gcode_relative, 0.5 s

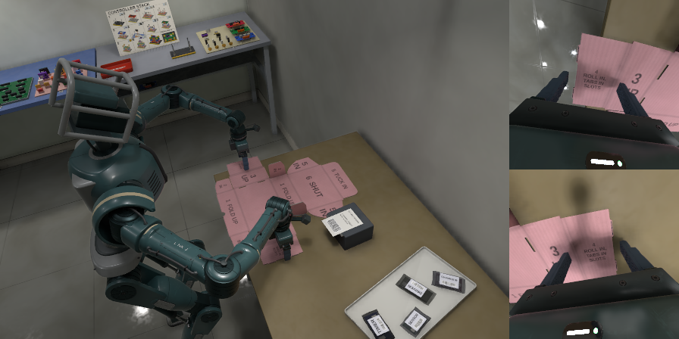R 470 -237 28, 1 7 -100, 0 -100 -7, 90. L 468 243 26, -2 -7 -100, -1 -100 7, 90. Base. Camera 274 -1013 1113, 14 73 -67, 95 -29 -12

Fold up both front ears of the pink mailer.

T1 G91 G1 X-0.9 Y-1.1 Z-12.8 A-0.1 B0.0 C-0.1 S90.3
T2 G91 G1 X-1.0 Y0.9 Z-12.9
